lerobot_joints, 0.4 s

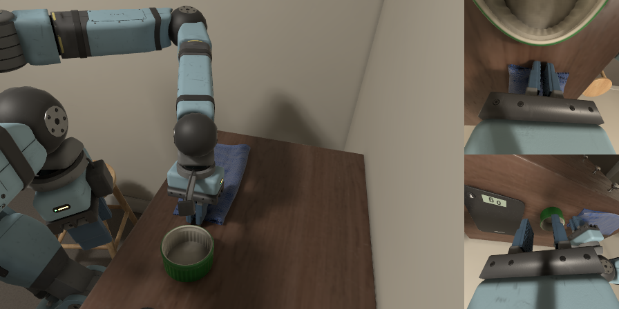R joints 94 23 -87 119 -95 87 -115, 452 -13 148, 17 10 -98, -52 86 0, 35. L joints 89 42 -100 111 87 -75 160, 530 168 19, 1 -9 -100, -100 -1 -1, 9. Torso joints 215. Camera 708 -281 510, -19 79 -58, 97 26 3
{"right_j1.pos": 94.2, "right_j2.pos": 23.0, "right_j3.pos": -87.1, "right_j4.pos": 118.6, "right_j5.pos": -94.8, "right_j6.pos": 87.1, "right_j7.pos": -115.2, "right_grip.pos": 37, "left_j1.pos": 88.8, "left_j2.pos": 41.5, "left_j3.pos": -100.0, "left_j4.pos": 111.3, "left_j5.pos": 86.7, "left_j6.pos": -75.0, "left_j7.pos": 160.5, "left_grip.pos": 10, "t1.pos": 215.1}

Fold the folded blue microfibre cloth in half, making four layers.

{"right_j1.pos": 94.2, "right_j2.pos": 22.9, "right_j3.pos": -87.1, "right_j4.pos": 118.5, "right_j5.pos": -94.8, "right_j6.pos": 87.1, "right_j7.pos": -115.3, "right_grip.pos": 37, "left_j1.pos": 88.4, "left_j2.pos": 42.2, "left_j3.pos": -99.6, "left_j4.pos": 111.2, "left_j5.pos": 87.5, "left_j6.pos": -74.4, "left_j7.pos": 159.5, "left_grip.pos": 4, "t1.pos": 214.9}
